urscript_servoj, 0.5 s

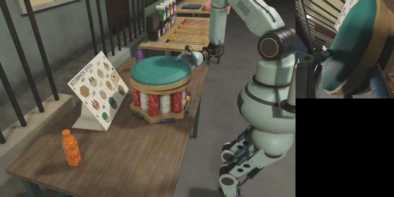R joints 41 45 130 95 82 1, 419 -65 224, 70 68 -20, -15 -14 -98, 41, tips 0 -42 146, 7 20 141, -6 21 140. Torso joints 298. Base. Camera 186 1024 724, 30 -79 -54, -94 -34 -4
servoj([0.7132, 0.7820, 2.2675, 1.6593, 1.4396, 0.0196])
rq_move(182)
set_thumb([0.000, -0.042, 0.146])
set_index([0.007, 0.020, 0.141])
set_middle([-0.006, 0.021, 0.140])
set_torso([0.298])
set_base([0.000, 0.000, 0.0000])

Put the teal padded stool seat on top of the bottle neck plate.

servoj([0.7290, 0.7685, 2.2776, 1.6482, 1.4382, 0.0308])
rq_move(59)
set_thumb([0.000, -0.058, 0.146])
set_index([0.059, 0.034, 0.144])
set_middle([-0.058, 0.034, 0.144])
set_base([0.000, 0.000, 0.0003])
